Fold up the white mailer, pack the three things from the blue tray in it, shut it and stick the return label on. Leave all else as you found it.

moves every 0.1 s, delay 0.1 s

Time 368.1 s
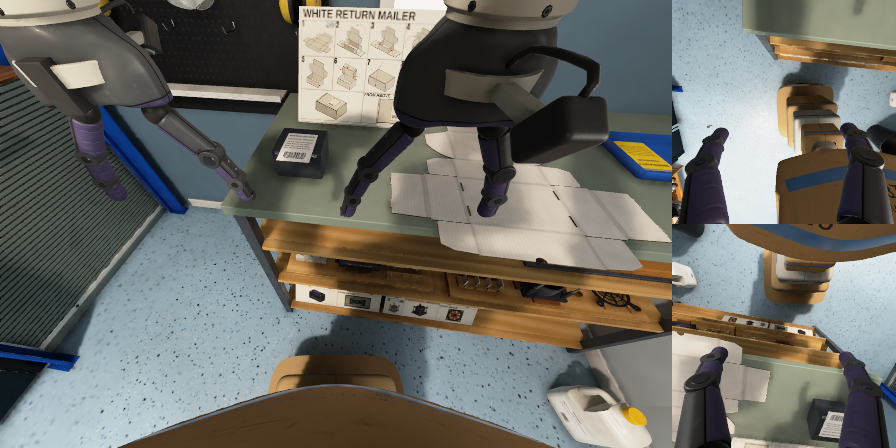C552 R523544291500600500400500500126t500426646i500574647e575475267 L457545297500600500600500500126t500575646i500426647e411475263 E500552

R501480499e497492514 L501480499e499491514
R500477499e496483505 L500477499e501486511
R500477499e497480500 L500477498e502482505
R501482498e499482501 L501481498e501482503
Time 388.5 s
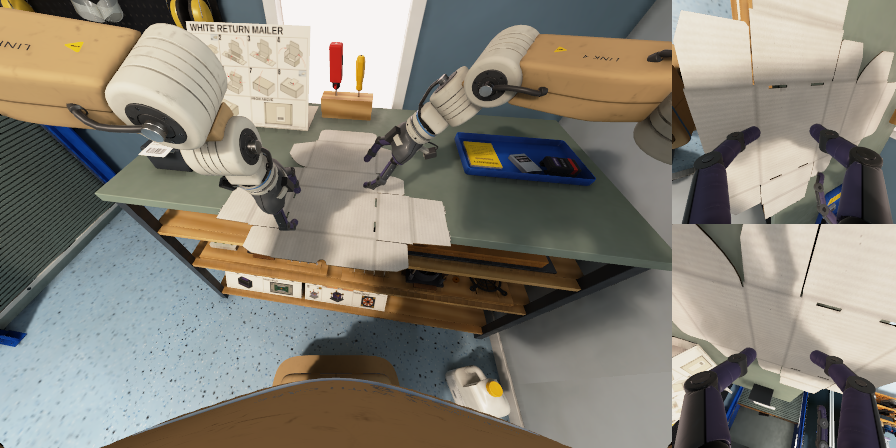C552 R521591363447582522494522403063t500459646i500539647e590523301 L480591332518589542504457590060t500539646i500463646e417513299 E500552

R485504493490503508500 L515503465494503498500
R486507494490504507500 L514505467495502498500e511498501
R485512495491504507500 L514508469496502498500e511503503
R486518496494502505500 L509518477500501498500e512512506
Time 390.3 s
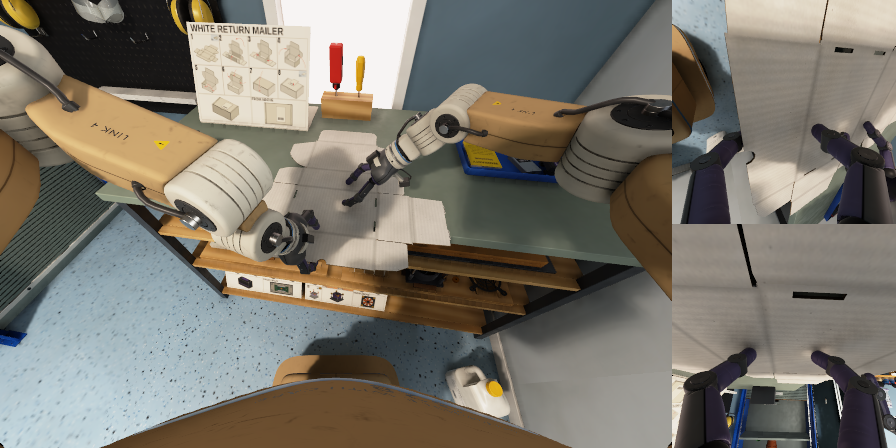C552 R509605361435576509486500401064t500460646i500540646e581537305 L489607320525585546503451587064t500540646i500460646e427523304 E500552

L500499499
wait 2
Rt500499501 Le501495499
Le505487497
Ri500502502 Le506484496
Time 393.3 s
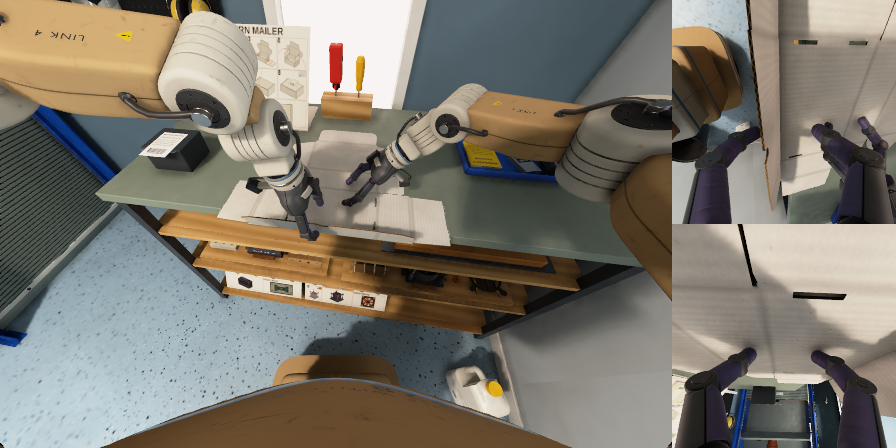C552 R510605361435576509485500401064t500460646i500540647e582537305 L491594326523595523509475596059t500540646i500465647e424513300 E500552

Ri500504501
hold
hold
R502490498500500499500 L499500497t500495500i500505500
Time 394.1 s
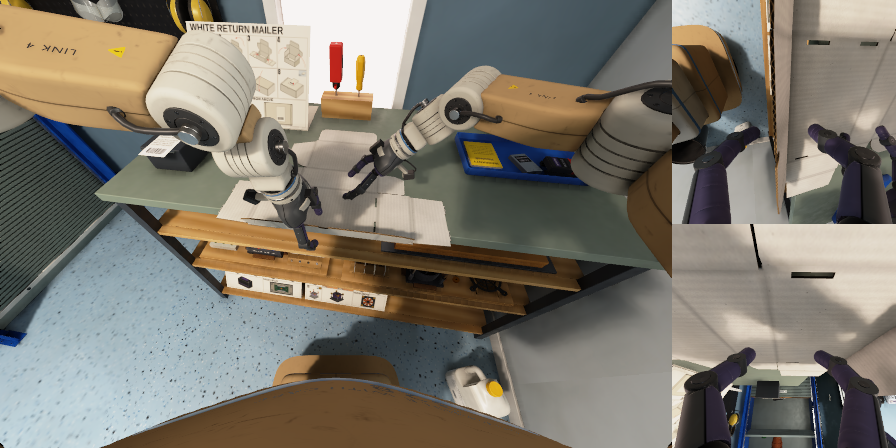C552 R511598361435575510481497402069t500458646i500544647e585533303 L490595323524594524509474596055t500536646i500465646e423513300 E500552

R520489505490513507500t500501500i500497499 Lt500495500i500505500
R519492505490513507500 Lt500495500i500505500
R519492505490513507500 Lt500495500i500505500
R519491505490513507500 Lt500496500i500505500
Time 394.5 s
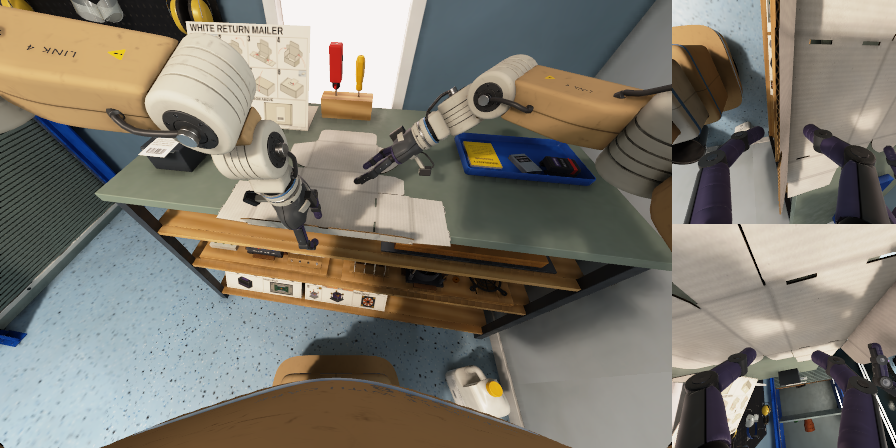C552 R520592364430570513463479409064t500459646i500540647e592534302 L490595322524594524509474596043t500530646i500470647e423514300 E500552

R519491505490513507500 Lt500496500i500505500
R518492504490513507500 Lt500496500i500505500
R518492504490513507500 Lt500496500i500505500
R518492504491513507500 Lt500496500i500505500
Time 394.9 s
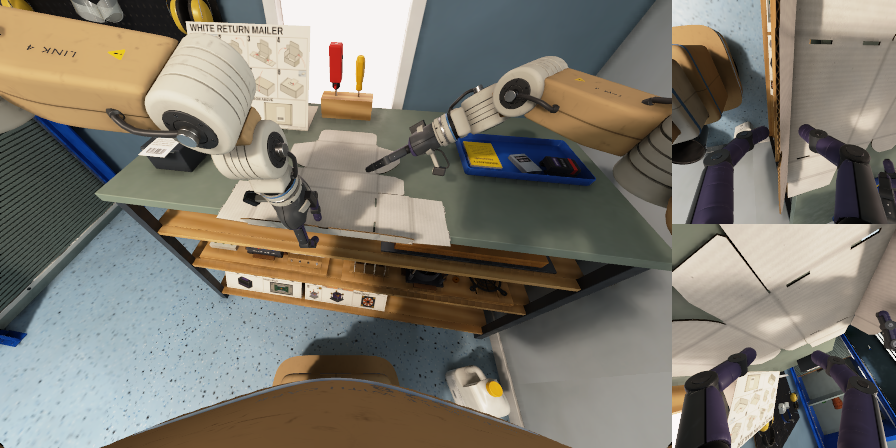C552 R528588367426564517449461423064t500459646i500540647e598536300 L490595322524594524509474596032t500525646i500476646e423514300 E500552

R518492504490513507500 Lt500496500i500505500
R518491504490513507500 Lt500496500i500505500
R518491505490514508500 Lt500496500i500505500
R518492505490513507500 Lt500496500i500505500
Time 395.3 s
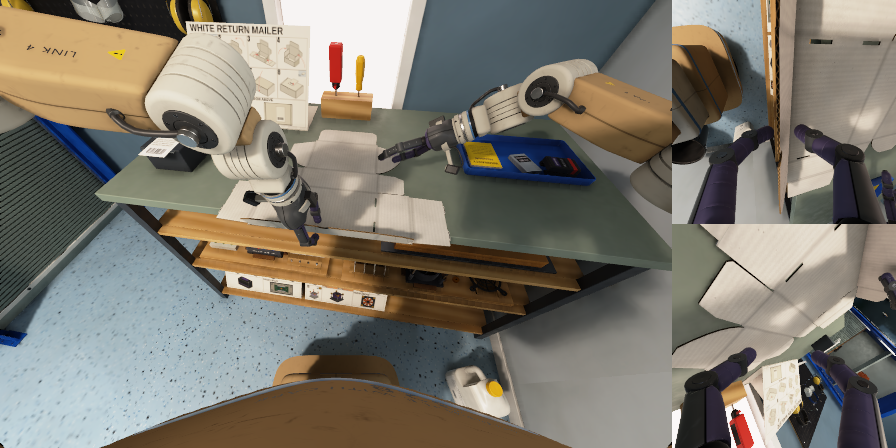C552 R537585370423559523440445442064t500459646i500540647e604538297 L490595322524594524509474596022t500520646i500481646e423514300 E500552

R518491505490513507500 Lt500496500i500505500
R517491504491513507500 Lt500496500i500505500
R517491504490513507500 Lt500496500i500505500
R517491504490513507500 Lt500496500i500505500
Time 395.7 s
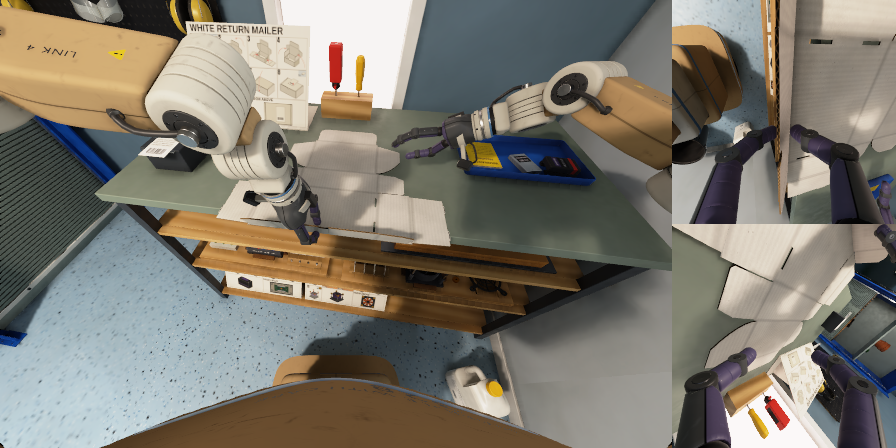C552 R545582373422555530437431464064t500459646i500540647e608540294 L490595322524594524509474596011t500515646i500487647e423514300 E500552

R518493505490513507500 Lt500496500i500505500
R517499504491513507500 Lt500496500i500505500
R516507504491513506500 L499496499t500496500i500505500
R509518502495507504500 L500485502498501500500t500498500i500501499
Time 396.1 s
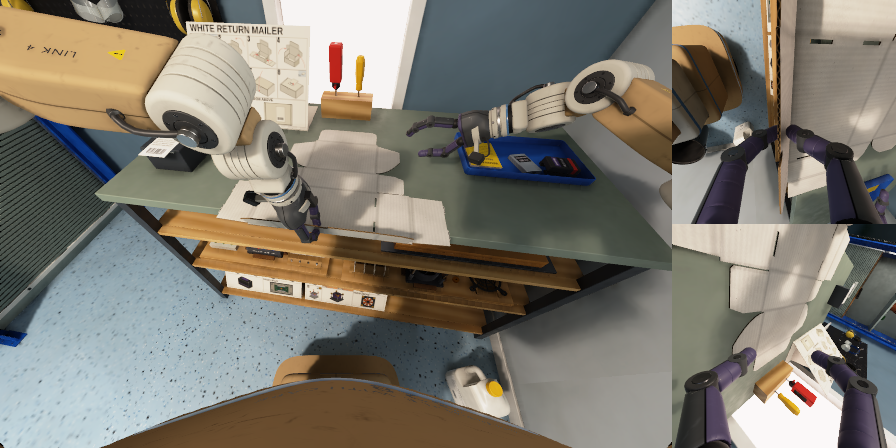C552 R553580376423552538440421488064t500459646i500540647e612542292 L490595322524594524509474596002t500510646i500492647e423514300 E500552

R502525500 L500473506495501501500t500491495i500515492
R499517498500501500500 L500465509493501502500t500482489i500529482
R499505498 L501462510492502501500t500475484i500538473
R499499498 L501460509492502501500i500536474
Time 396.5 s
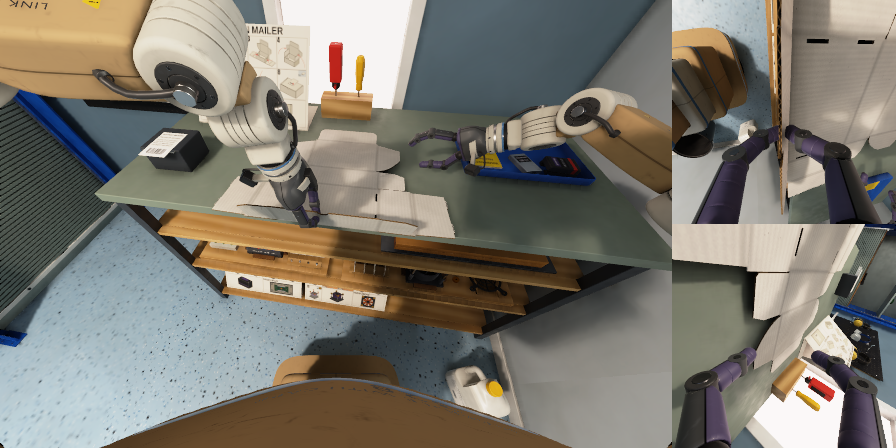C552 R556588377424551540443418496064t500459646i500540647e612547291 L491585325523596517510480597000t500508645i500494646e424508298 E500552

L501461508492501501500t500477486e521476488
L501465508493501501500e524475485
L500470507494501501500
L500482503
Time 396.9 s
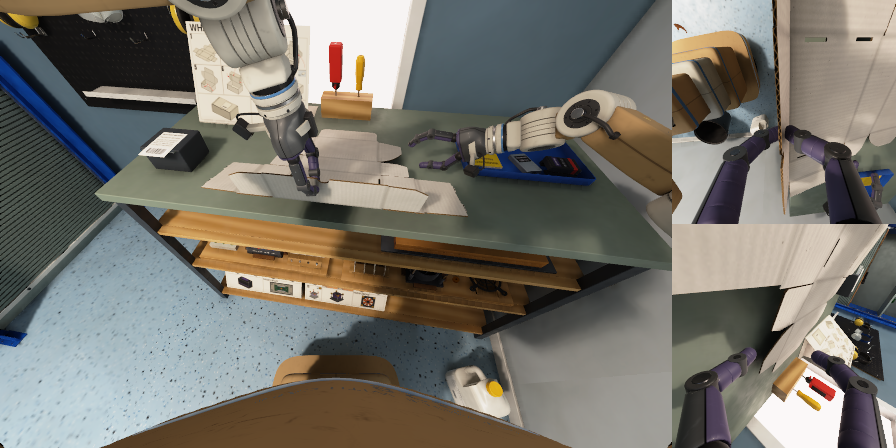C552 R556589377424551541443418496064t500459646i500540647e613547291 L491569329522598505513492599000t500507644i500494646e431498293 E500552

L499493500
hold
hold
hold
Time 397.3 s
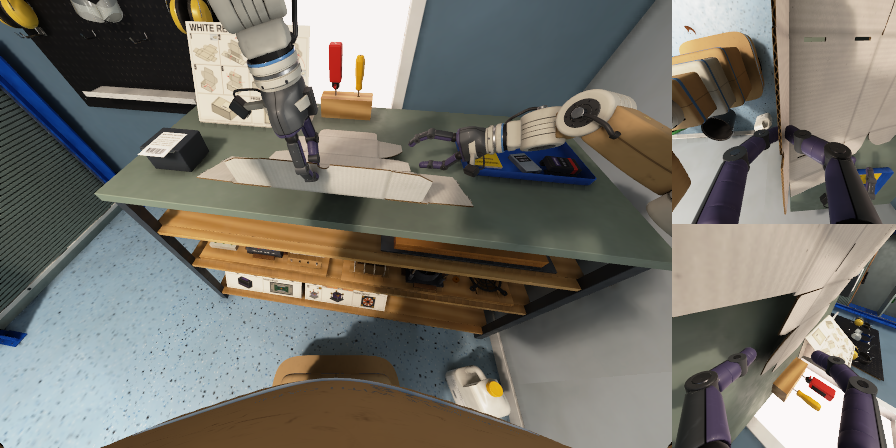C552 R556588377424551541443418496064t500459646i500540647e612547291 L491565330521598502513495599000t500507644i500494646e435496291 E500552

hold
hold
L498500498
hold
hold
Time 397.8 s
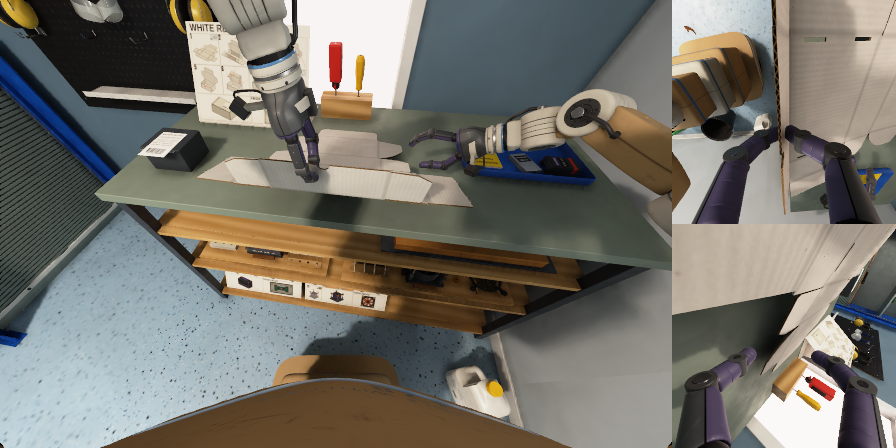C552 R556588377424551541443418496064t500459646i500540647e612547291 L491565330521598502513495599000t500507644i500494646e434496291 E500552

hold
R493510500
R487520503
R481519506
R476512508
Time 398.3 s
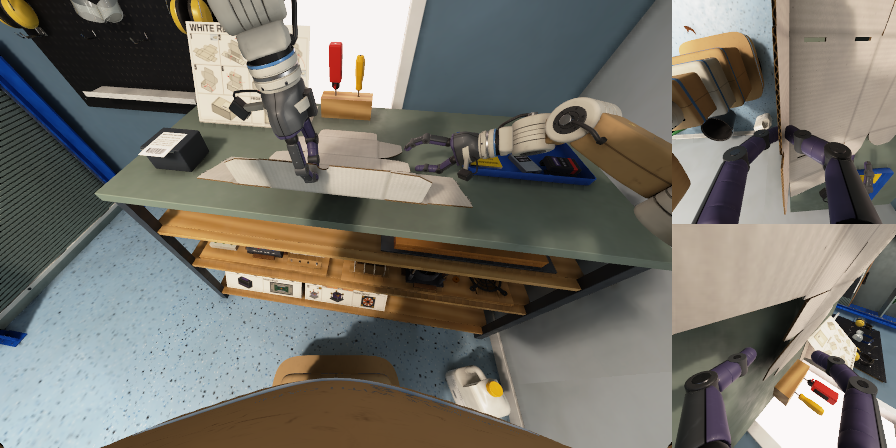C552 R553593378424551540443418496064t500459646i500540647e610550293 L491565330521598502513495599000t500507644i500494646e434496291 E500552

R472505509
R470501510
R470498511
R471498510
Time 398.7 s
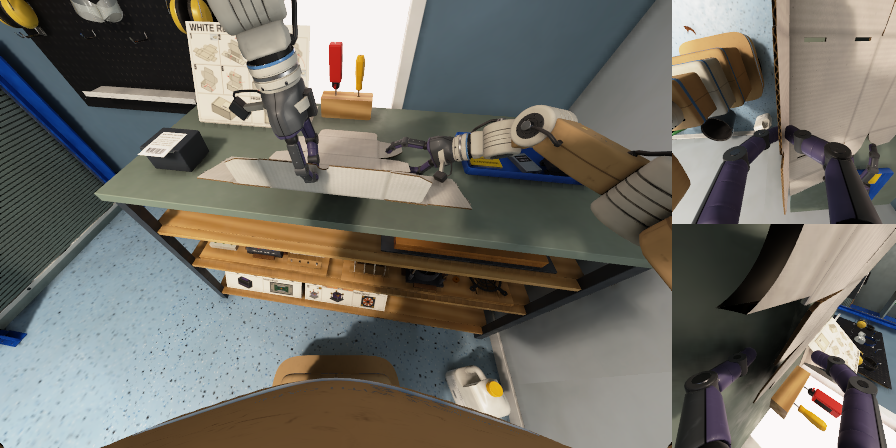C552 R542597383424551540443418495064t500459646i500540647e600551298 L491565330521598502513495599000t500507644i500494646e434496291 E500552

R471498510
R474498509e465494510 L499499498
R483497505
hold
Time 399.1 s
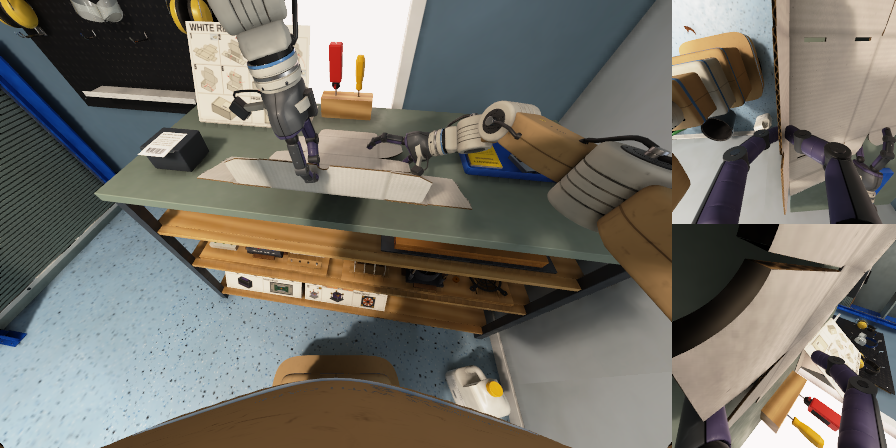C552 R530597388424551540443418495064t500459646i500540647e586549302 L491565330521598502513495599000t500507644i500494646e435496291 E500552

hold
hold
hold
hold
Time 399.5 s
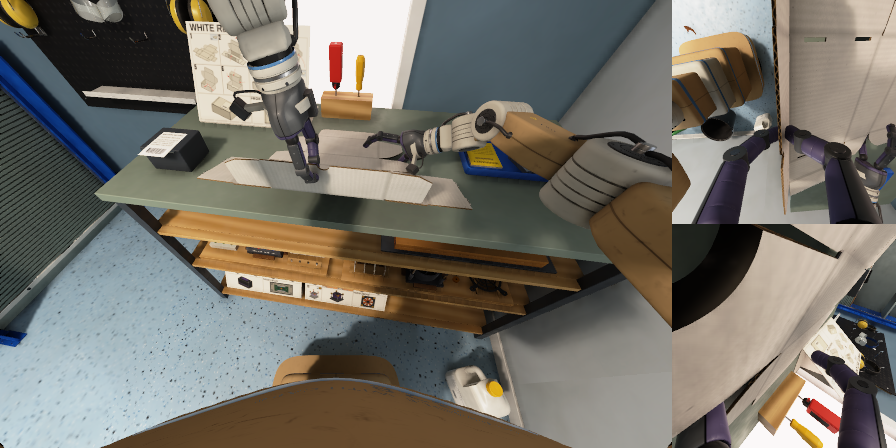C552 R529597389424551541443418496064t500459646i500540647e585548303 L491565330521598502513495599000t500507644i500494646e435496291 E500552

R499498495
R499499495
R499499495
hold
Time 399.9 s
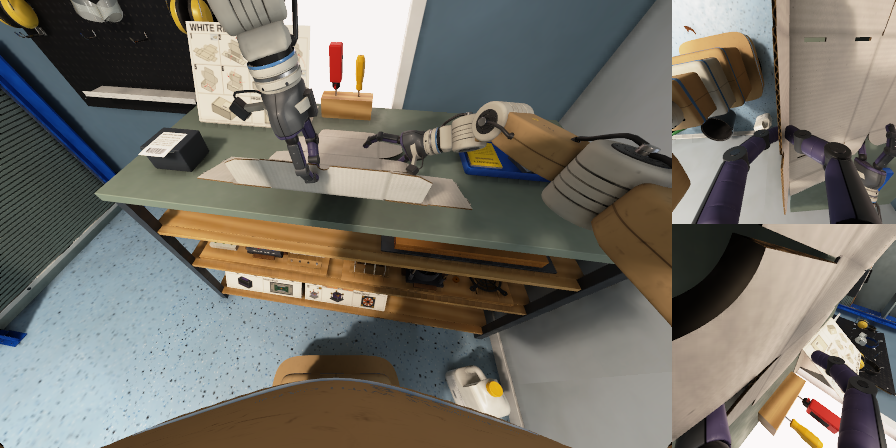C552 R529597388424551541443418496064t500459646i500540647e586549303 L491565330521598502513495599000t500507644i500494646e435496291 E500552

hold
hold
R499498498t500505500i500495500
R500499498501499501500
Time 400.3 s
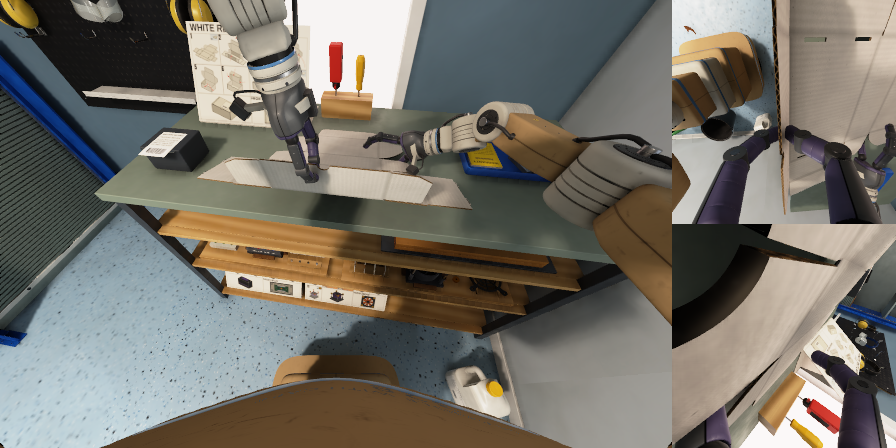C552 R529597388424551541443418496064t500459646i500540647e586549302 L491565330521598502513495599000t500507644i500494646e435496291 E500552

R501499498t500505500i500495500
R501499498501500501500t500505500i500495500
R500498498502500501500t500505500i500495500
R500498498t500506500i500495500
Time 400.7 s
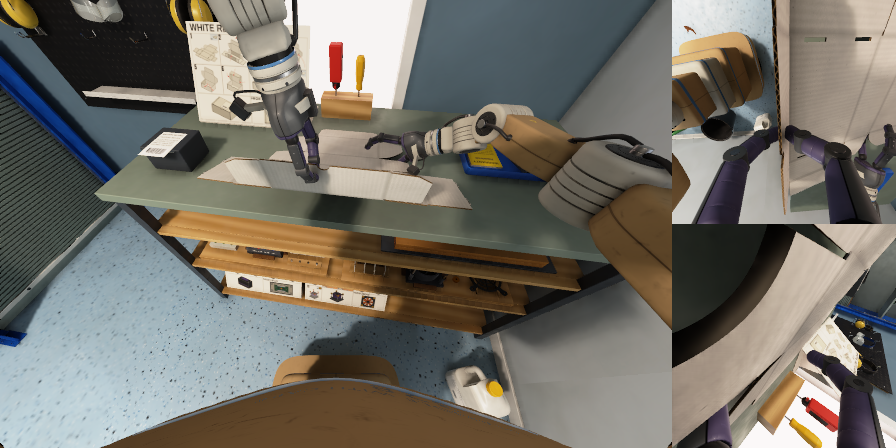C552 R529597389423549541444417494051t500466646i500534647e585549303 L491565330521598502513495599000t500507644i500494646e435496291 E500552

R501498498501499501500t500506500i500495500
R501499498502499501500t500506500i500495500
R501499498502500501500t500506500i500495500
R501499498501500501500t500506500i500495500
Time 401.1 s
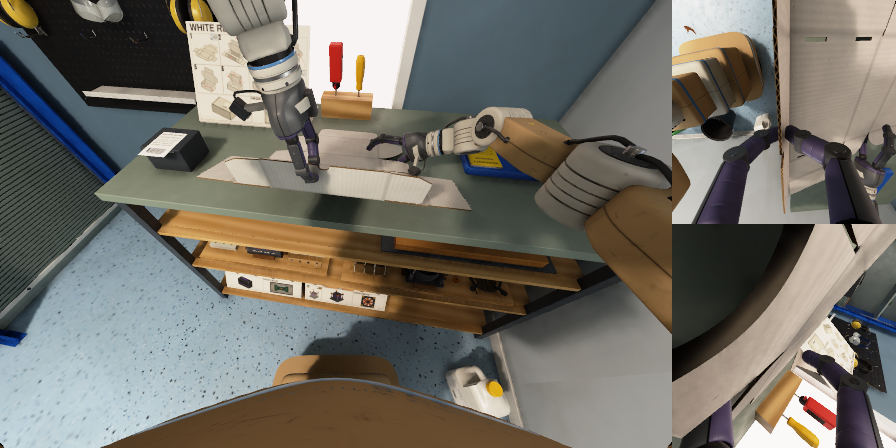C552 R530598389422547541445417491039t500473646i500528647e584550303 L491565330521598502513495599000t500507644i500494646e435496291 E500552

R501498498501499501500t500506500i500495500
R501498498502499501500t500506500i500495500
R500499498502500501500t500506500i500495500
R500499498501500501500t500506500i500495500
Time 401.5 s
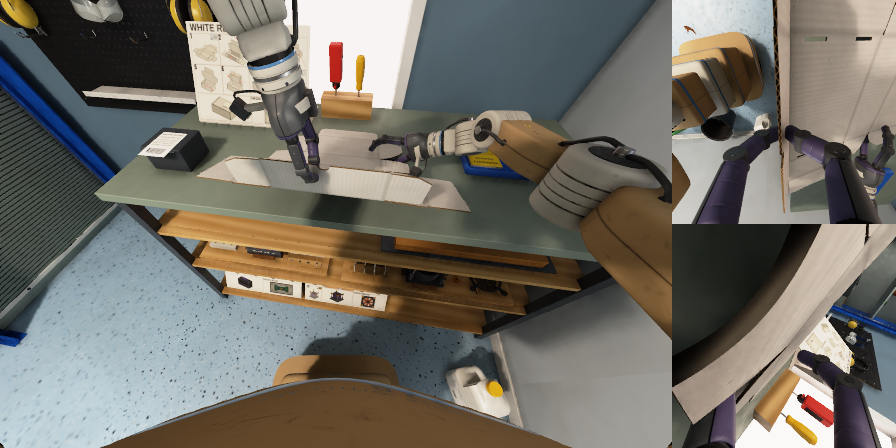C552 R531598390421545541447416489025t500481646i500523647e582550303 L491565330521598502513495599000t500507644i500494646e435496291 E500552

R501498498501499501500t500506500i500495500
R501498497502499501500t500506500i500495500
R501499497502500501500t500501500i500495500
R501499497502500501500i500495500
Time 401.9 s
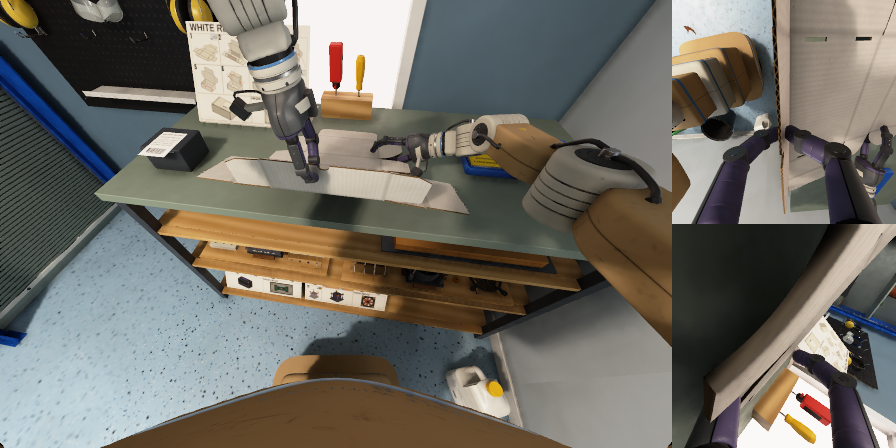C552 R531598391420543541448416487013t500487647i500517647e580551303 L491565330521598502513495599000t500507644i500494646e435496291 E500552

R500498498502499502500i500495500
R500498498i500495500
R500498497502500501500i500495500
R501498497i500495500
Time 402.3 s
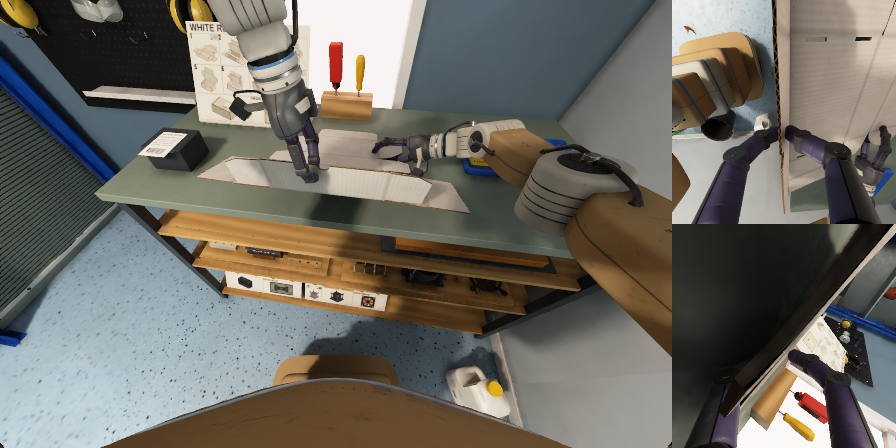C552 R532598392418541541450415485009t500486647i500511647e577552303 L491565330521598502513495599000t500507644i500494646e435496291 E500552

R501498497501500501500i500495500
R500499497t500502499i500498499 L499500498
R499499495503499500500t500512495i500484492e508504498 L498509496502500500500
R499498494504498499500t500520490i500474484e516501498 L498519493504500499500
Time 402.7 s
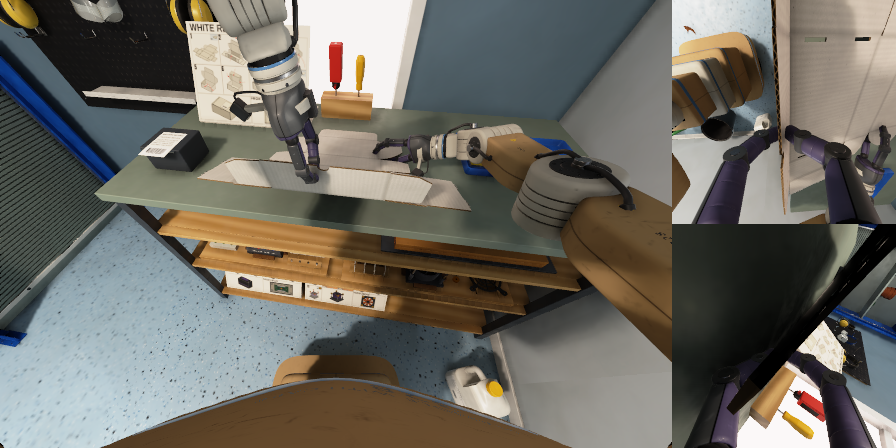C552 R532598392418540541451415483006t500487646i500509647e577554303 L491566330521598502513495599000t500507644i500494646e434496291 E500552

R499497493505498499500t500522489i500471482e515500498 L499525492506499498500
R498497492505498499500t500523488i500469480e510501498 L498526492506498499500
R498497492505498498500t500524486i500467477 L498527491506499499500
R499497493505498498500t500524486i500466476 L498529491507499499500
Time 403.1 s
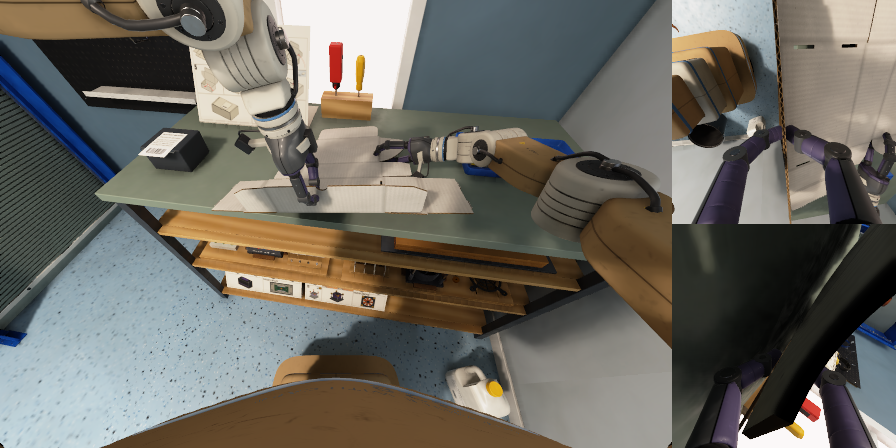C552 R532598391417538542450417476000t500490645i500506646e584554302 L491578327522597511512487598000t500507645i500494645e427501294 E500552

R498497493505498498500t500525486 L499528491507499499500
R498497493505497498500t500524486i500465476 L498528491507498499500
R499498494504498499500 L498525492506499499500
R498498494504498499500 L498520494505499499500
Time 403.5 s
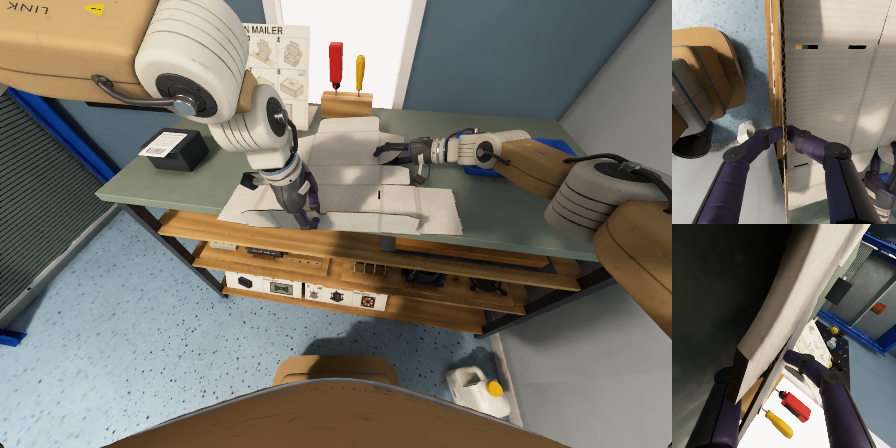C552 R532598389416536541450420468000t500490645i500506646e589554301 L491590324523595521510476597000t500507645i500494645e424508298 E500552

L499511496
L499503498
hold
hold
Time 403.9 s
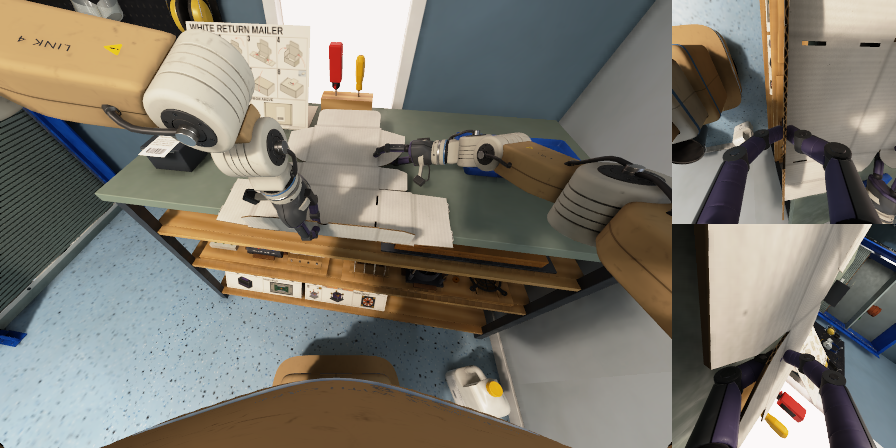C552 R532598388416535541450420466000t500490645i500506646e590555300 L490595323524594524509473596000t500507645i500494645e423511299 E500552

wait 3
R500499498
hold
R499498498
hold
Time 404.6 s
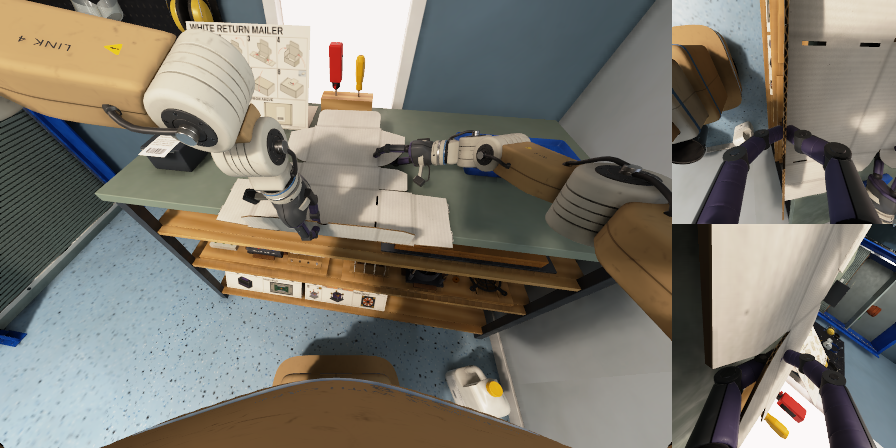C552 R532598389416535541450420466000t500490645i500506646e590555301 L490595323524594524509473596000t500507645i500494645e423511299 E500552

hold
R499494496504498497500
R499489493507496495500 L499499500
R499484490510494494500 L500498501
R498481488513492493500 L500498502
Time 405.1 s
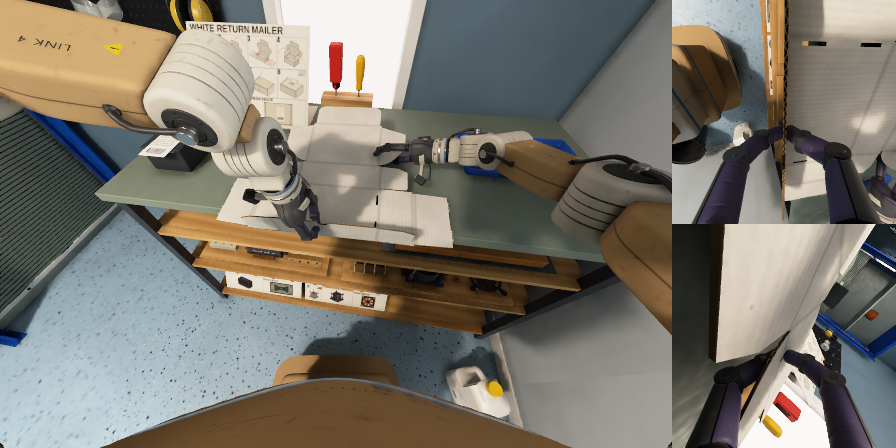C552 R532596388416535541449423460000t500490645i500506646e592554300 L490595323524594524509473596000t500507645i500494645e423511299 E500552

R496481486515491492500 L500498502
R496483484514491492500 L500498502
R496484483514490493500 L501498502
R496485483515490493500 L501498502i500535476
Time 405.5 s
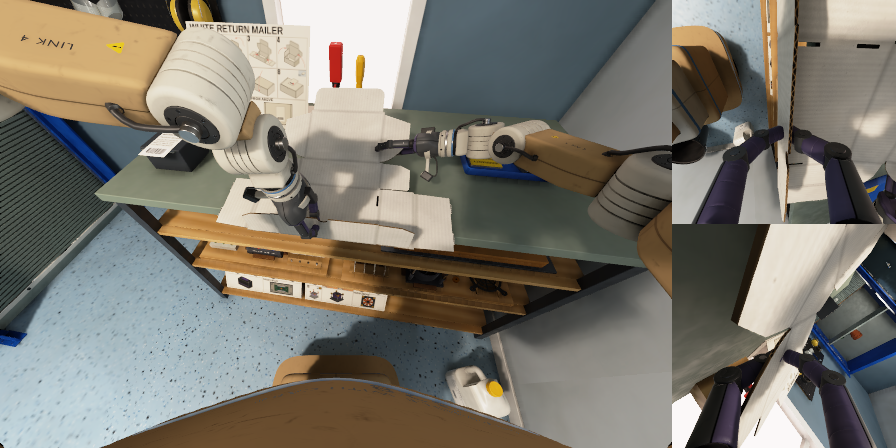C552 R531589383414535538449438440000t500490645i500506646e600549298 L490595324524594523509474596000t500508645i500495645e423511299 E500552

R495486481515490493500 L501497502
R495487480514491493500
R494490478514490494500 L501497501503499499500
R494491478515490494500 L501497501504499499500t500475484
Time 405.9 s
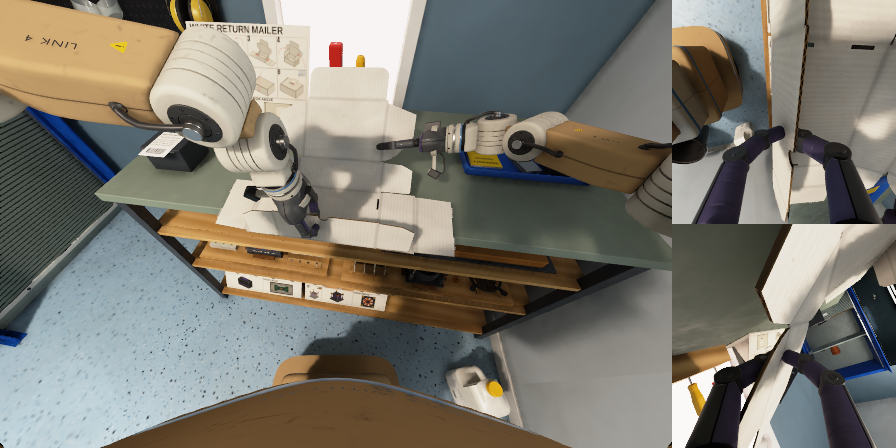C552 R530583376413534534453458422000t500490645i500505645e607544295 L490595324523595523509475596000t500508645i500495645e423512299 E500552

R494492478515491494500t500525486i500468477 L500497501506499499500
R495492478514491495500 L500497500507498499500
R495495476514490495500 L500498500507498499500
R495496476515490496500 L500498500507499498500i500534477
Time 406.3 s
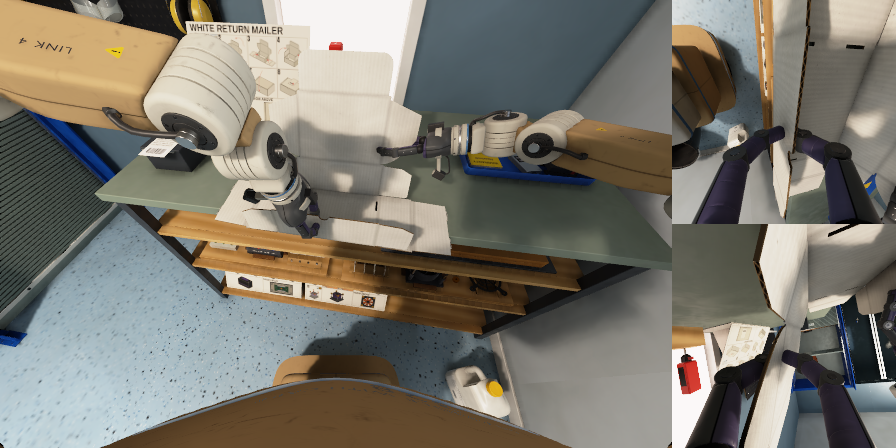C552 R529579368411534530462480410000t500491645i500504645e613541292 L490594325524593529507468594000t500508645i500495645e424511299 E500552

R495498477515491496500 L500498500508499498500
R495500477515491496500e507495495 L500499499508498498500e504497499
R496502477515491497500e506497495 L500499499507498499500
R496504477515492498500e506501495 L500498499507498499500
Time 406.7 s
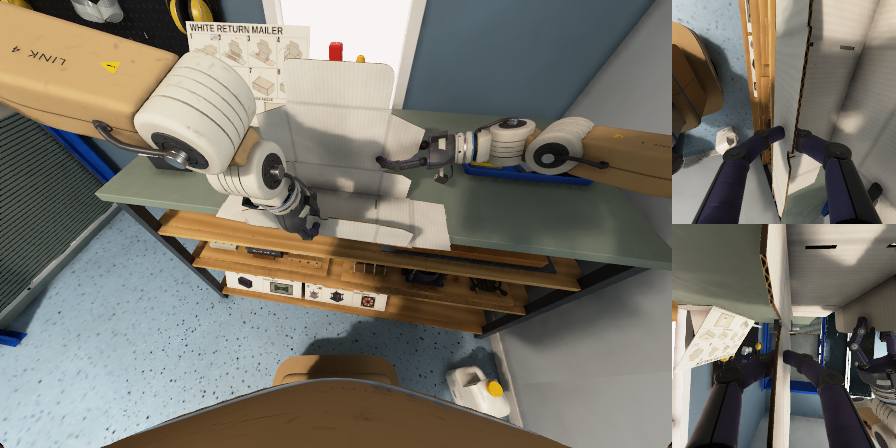C552 R527579358409533525475504403000t500491645i500504645e617539289 L490594325525589539505459591000t500508645i500495645e424510299 E500552

R495506477515492499500 L500498500507498498500
R496507478515492499500 L500499499507498498500
R496510479516492498500 L499499499507498499500
R496511481514493499500 L499499498507499499500
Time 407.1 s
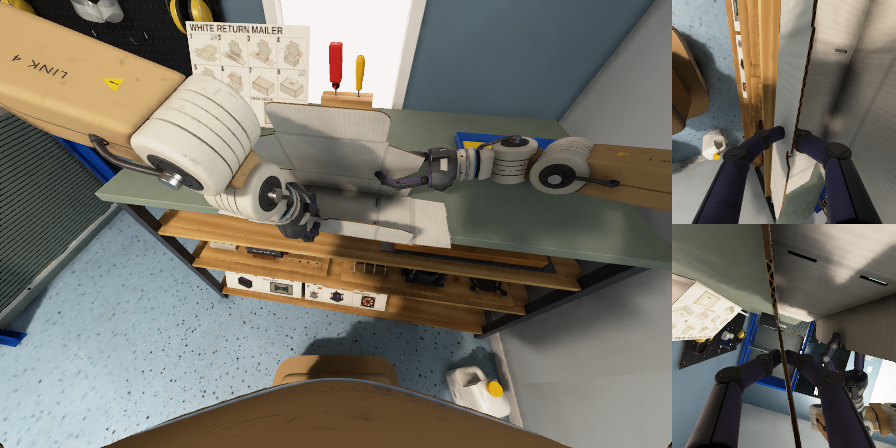C552 R526581348407529522487527405000t500492644i500505645e620540286 L491594325525584548502450587000t500508645i500495645e427510299 E500552

R497507487509495500500
R498501496502498500500
R499494506493503500500t500522487i500466475 L499498499498500500500
R500488514486506500500 L499498498495500500500
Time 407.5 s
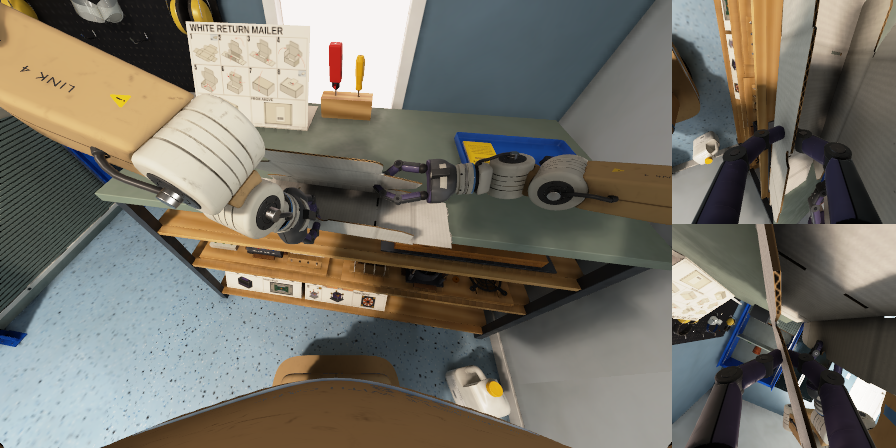C552 R525585344406527519493541409000t500492644i500505646e621542285 L490594325525581553501445584000t500508645i500495645e429510299 E500552

R501486519484507501500 L500498498494501501500
R502488521484508501500 L500499498494501501500
R503490521484509501500 L499499498494501501500
R502492521484509502500 L499498498494501500500
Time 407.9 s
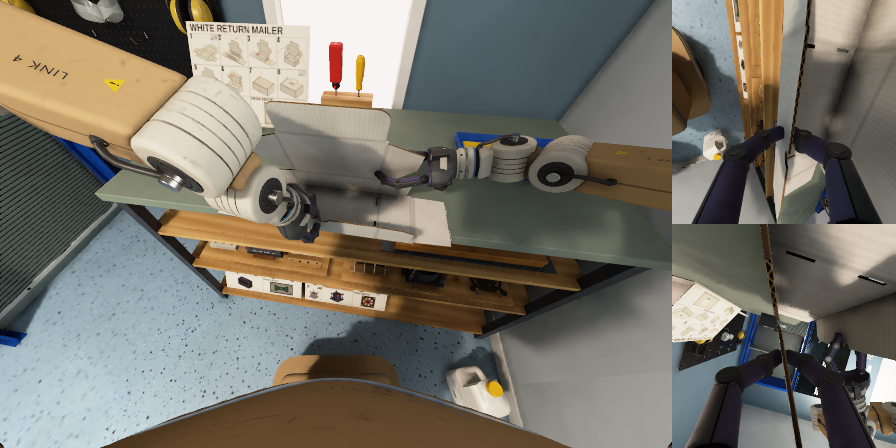C552 R526581351407530522484520403000t500492644i500505646e619540287 L491594325525586546503452588000t500508645i500495645e427510299 E500552

R502494521484509502500 L499498498494502500500
R502496520484509502500 L499499498493502501500
R502498521485509503500 L499498499493501501500
R502500520486509503500 L499498498494501501500
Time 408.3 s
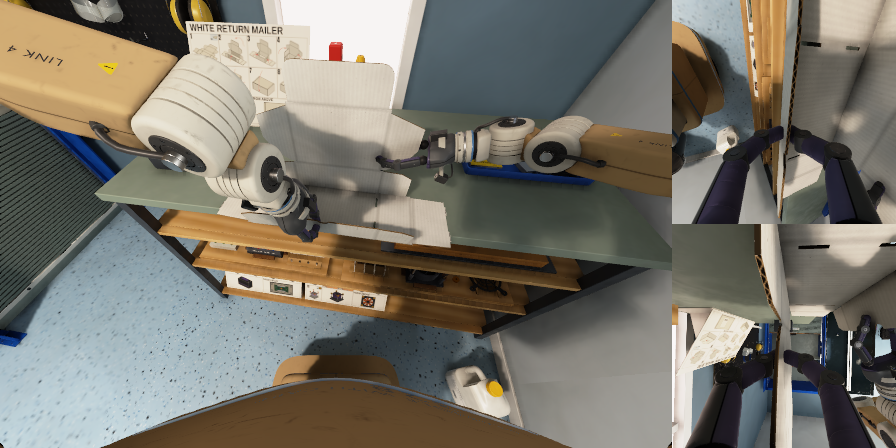C552 R528579361409533526471495404000t500492644i500505645e615540290 L490595324524590536506461592000t500507645i500495645e424510299 E500552

R502502520486509503500 L499499498495501501500
R502503520486510504500 L499499498495501500500
R502505518486509504500 L499499498496501500500
R502507517486509504500 L499499498497501500500
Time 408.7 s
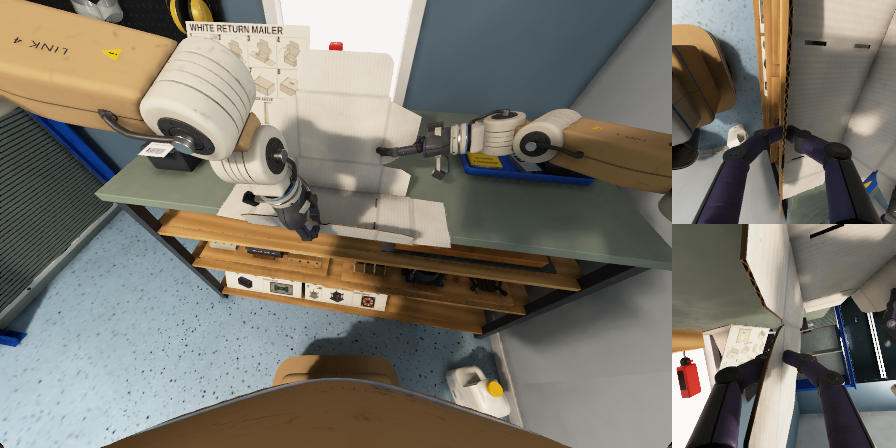C552 R529580370411534530460473412000t500491645i500504645e610542293 L490595323524593528508469595000t500507644i500494645e423511299 E500552

R501506514487508504500i500468477 L499499497498500500500
R500504510491507503500 L499499498498500500500
R500502506495505501500
hold
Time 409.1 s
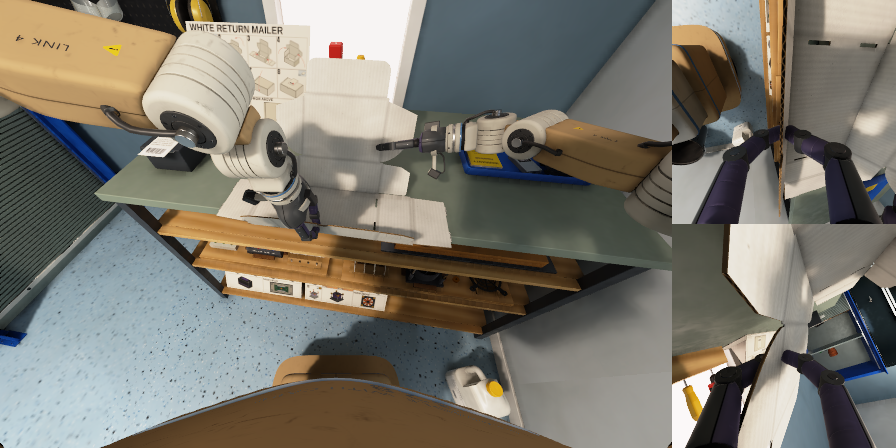C552 R530583377412535533453455424000t500490645i500504645e605545296 L490595323524594524509473596000t500507644i500494646e423511299 E500552

L499499498
hold
hold
hold
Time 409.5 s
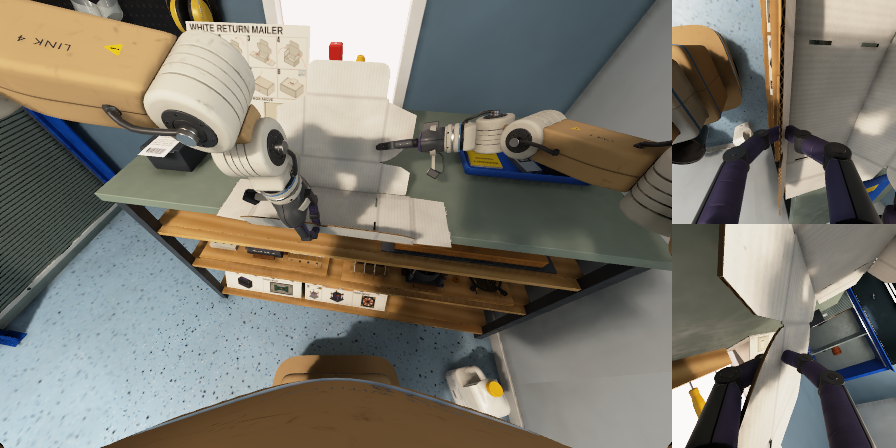C552 R530584378413535534453453425000t500490645i500504645e605545296 L490595323524594524509473596000t500507644i500494646e423511299 E500552

R499498500
hold
R499498500
hold
hold
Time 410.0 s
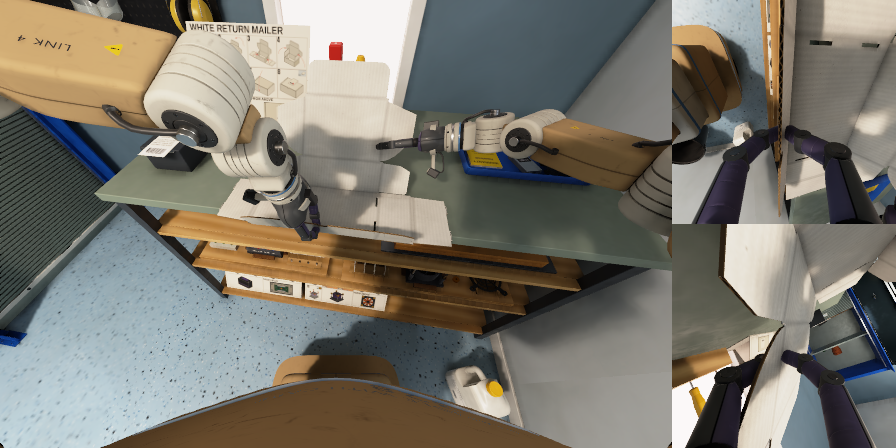C552 R530584378413535534452453425000t500490645i500504645e604545296 L490595323524594524509473596000t500507644i500494646e423511299 E500552

hold
Rt500513494i500482491 Lt500488494i500519490
Rt500501500i500499500 Lt500499500i500501500
Rt500498500i500502500 Lt500502500i500498500
Rt500496500i500504500 Lt500504500i500496500
Rt500490499i500513500 Lt500511500i500489499
Rt500476499i500529500 Lt500526500i500474499
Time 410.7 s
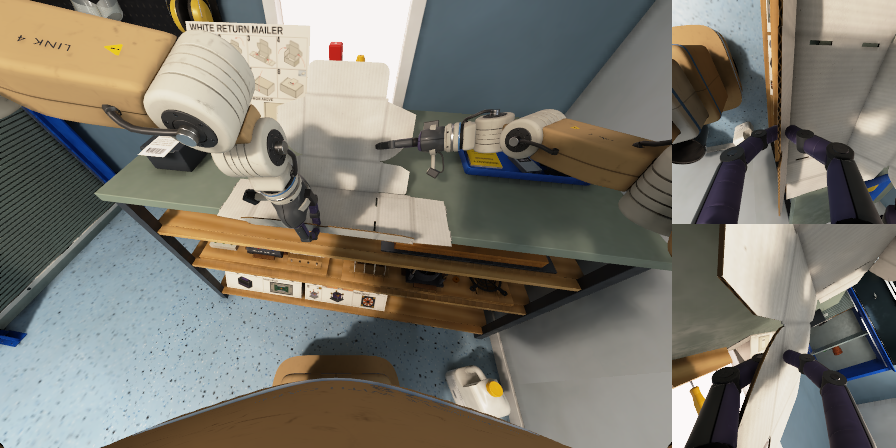C552 R530584378413535534452454425004t500486646i500507645e604545296 L490595323524594524509474596003t500510645i500490646e423511299 E500552

Rt500468499i500532501 Lt500529501i500470500
Rt500469498i500523501 Lt500520501i500478501
Rt500490500
Rt500503501 Li500496500
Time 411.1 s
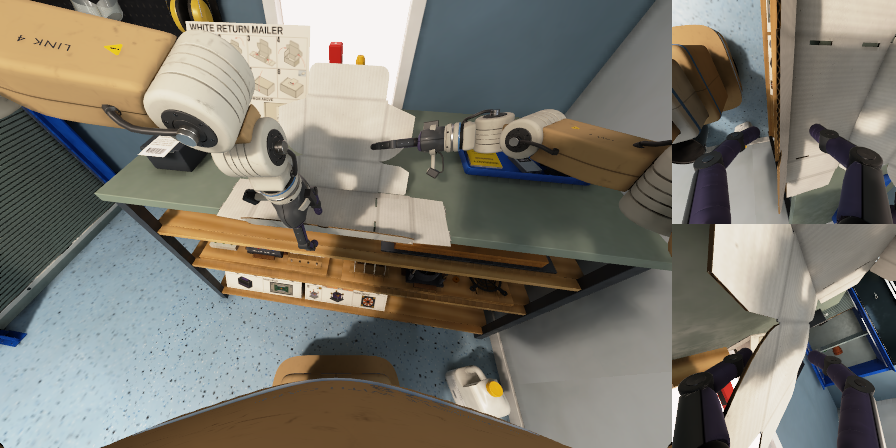C552 R530584378413535534452454426069t500452645i500537646e605545296 L490595323524594524509474596060t500539646i500462647e423511299 E500552

Lt500501500
Rt500506501i500501500
hold
R499498498 L499498499
Rt500501500
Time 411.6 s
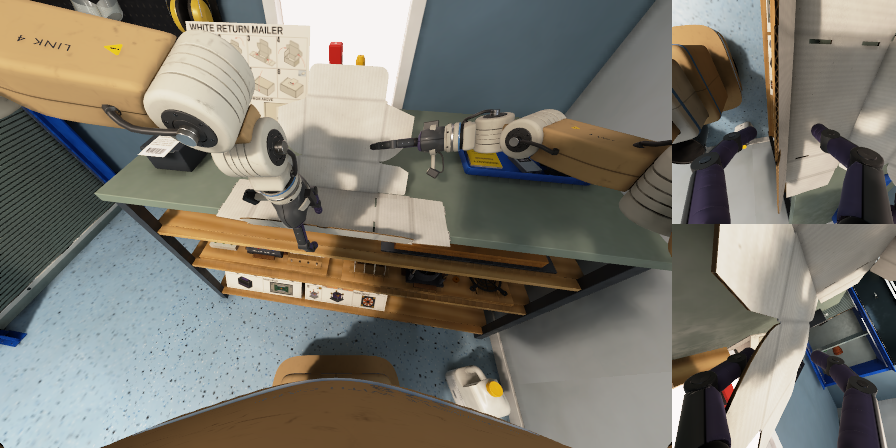C552 R530584378413535534452454426063t500460646i500540647e605545296 L490595323524594524509474596064t500540646i500460647e423511299 E500552

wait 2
R499497498
R505495496 L499493498
R516491492 L499483498
R526488488t500499500 L500474501
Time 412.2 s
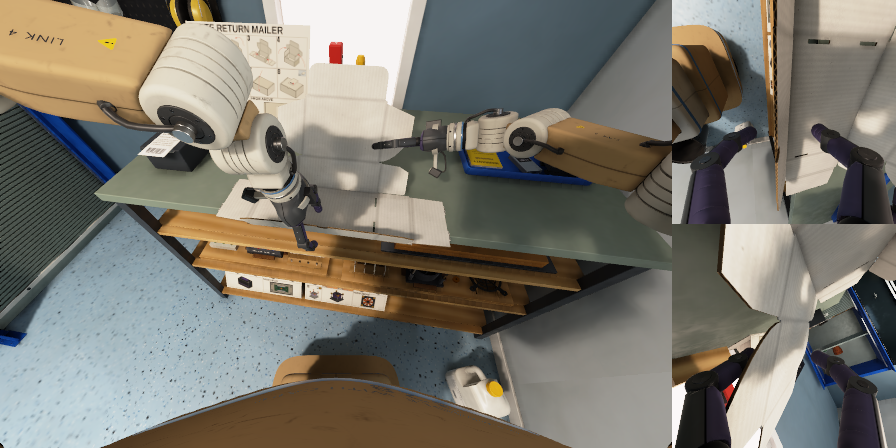C552 R532583377413535535452454426063t500460646i500540647e606544296 L490593323524594524509474596064t500540646i500460647e423510298 E500552

R533486485 L501468504499500500500
R534487484500498499500 L502473512496501499500
R532489484501496497500 L505484524492502498500
R524497486502494494500 L506494532490503498500
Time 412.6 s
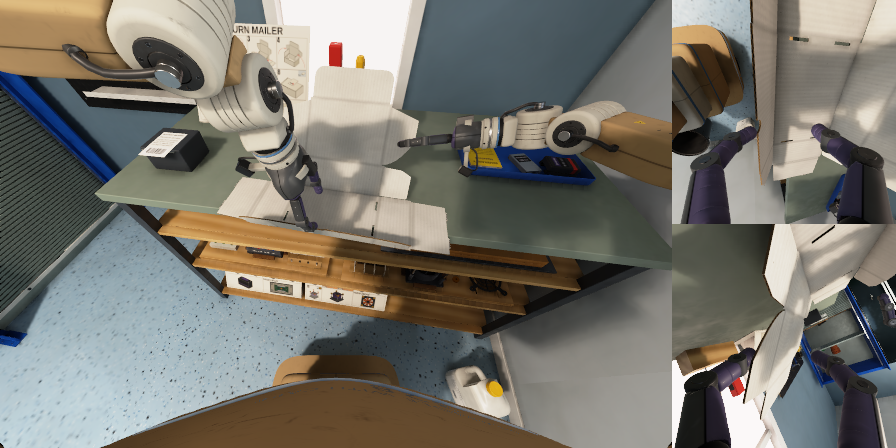C552 R547578372413536534452455425064t500460646i500540647e616541290 L491581327525595519509478597064t500540646i500460647e423505296 E500552

R514504489503491492500 L507500534490503498500
R507509491504489491500 L507503534490502498500
R503510492505489490500 L506506533490502497500
R501512492505489489500 L506512529493502497500
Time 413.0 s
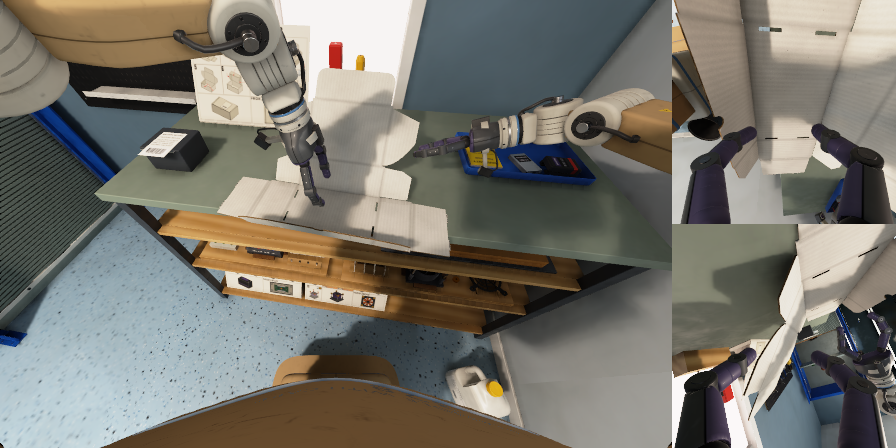C552 R553581367414545524458464417064t500460646i500540647e617536288 L495582342528596501513495599064t500540646i500460647e435508298 E500552

R501512493504490489500 L505521518497501498500
R500511493504490489500 L504529509499500499500
R500511492504489490500 L502533502
R500511492504489490500 L501530499
